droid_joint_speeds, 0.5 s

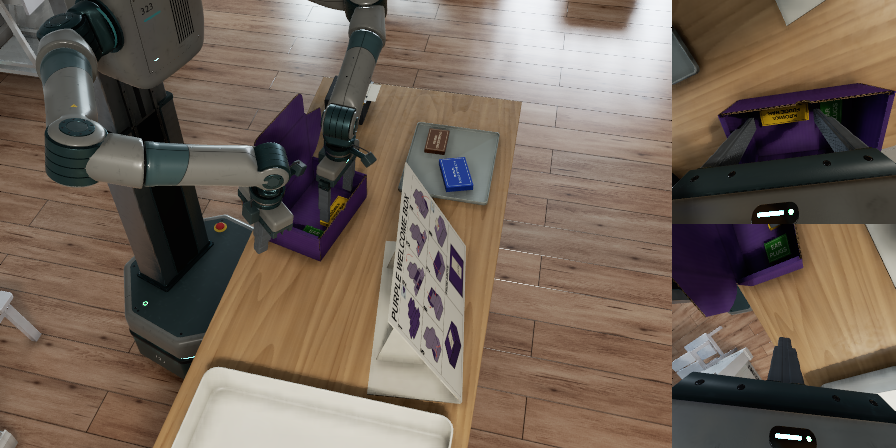R joints 101 44 -114 94 -75 82 -24, 593 -302 171, -21 -1 -98, 92 -34 -19, 0. L joints 85 11 -108 85 91 -72 -102, 591 -10 50, -8 0 -100, 8 -100 0, 108. Torso joints 838. Base. Camera 1326 -1055 1345, -39 55 -73, 84 54 -4

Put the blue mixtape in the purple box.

[0.00, 0.00, 0.00, -0.01, 0.00, 0.00, 0.00, 1.00, 0.18, 0.30, 0.05, 0.09, 0.16, -0.09, 0.04, 0.16, 0.000, 0.000, 0.000, 0.000]
